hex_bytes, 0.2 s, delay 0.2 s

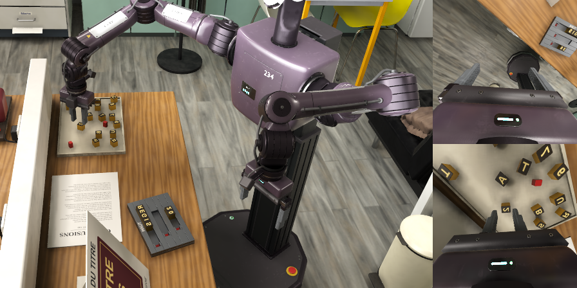R -376 1155 1461, 0 100 0, 94 0 -33, 33. L 201 903 849, 0 100 0, -67 0 74, 110. Base. Camera 2029, 6 64 77, 99 -10 0

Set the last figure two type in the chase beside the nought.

7F7810802800800800B2B800800800800800800000800800800
